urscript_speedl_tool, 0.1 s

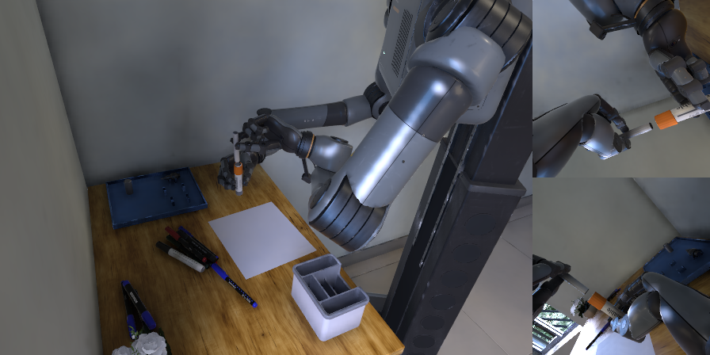R -47 533 770, 16 10 -98, -99 5 -16, 12, tips 17 31 123, 25 59 125, 6 60 124, -14 43 56. L -42 407 749, -90 3 -45, 42 37 -83, 0, tips 17 -36 124, 25 -59 125, 6 -44 67, -13 -42 59. Base. Camera 625, 3 56 83, 100 -5 0

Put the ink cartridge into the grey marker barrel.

speedl(in_tool([0.000, 0.000, 0.000, 0.00, 0.00, 0.00]), a=5) # right
rq_move(255) # right
set_thumb([0.000, 0.000, 0.000]) # right
set_index([0.000, 0.000, 0.000]) # right
set_middle([0.000, 0.000, 0.000]) # right
set_ring([0.000, 0.000, 0.000]) # right
speedl(in_tool([0.000, 0.000, 0.000, 0.00, 0.00, 0.00]), a=5) # left
rq_move(255) # left
set_thumb([0.000, 0.000, 0.000]) # left
set_index([0.000, 0.000, 0.000]) # left
set_middle([0.000, 0.000, 0.000]) # left
set_ring([0.000, 0.000, 0.000]) # left
set_base([0.000, 0.000, 0.00])
